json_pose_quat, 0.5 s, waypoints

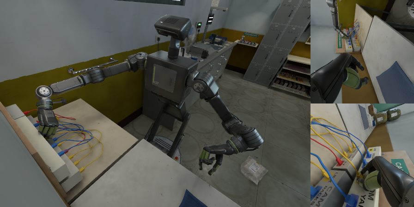R 688 -285 166, 57 5 -82, -6 100 3, 1, tips 18 36 124, 17 59 126, 7 45 63, -10 43 55, -22 42 50. L 378 421 207, 68 7 -73, -9 100 1, 12, tips 16 -28 125, 15 -66 126, 6 -44 74, -10 -41 66, -21 -39 59. Base. Camera 785 383 763, -69 -42 -59, -57 82 9
{"right": {"position": [0.688, -0.285, 0.166], "rotation": [0.301, -0.023, 0.953, 0.021], "gripper": 0.001, "thumb": [0.018, 0.036, 0.124], "index": [0.017, 0.059, 0.126], "middle": [0.007, 0.045, 0.063], "ring": [-0.010, 0.043, 0.055], "little": [-0.022, 0.042, 0.050]}, "left": {"position": [0.378, 0.421, 0.207], "rotation": [0.370, -0.041, 0.928, 0.020], "gripper": 0.012, "thumb": [0.016, -0.028, 0.125], "index": [0.015, -0.066, 0.126], "middle": [0.006, -0.044, 0.074], "ring": [-0.010, -0.041, 0.066], "little": [-0.021, -0.039, 0.059]}, "base": [0.000, 0.000, 0.000]}

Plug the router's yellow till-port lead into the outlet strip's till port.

{"right": {"position": [0.688, -0.288, 0.165], "rotation": [0.303, 0.100, 0.946, 0.052], "gripper": 0.000, "thumb": [0.019, 0.068, 0.108], "index": [0.023, 0.022, 0.105], "middle": [0.007, 0.045, 0.062]}, "left": {"position": [0.380, 0.420, 0.207], "rotation": [0.369, -0.041, 0.928, 0.020], "thumb": [0.016, -0.028, 0.124], "ring": [-0.010, -0.041, 0.065], "little": [-0.022, -0.039, 0.059]}}
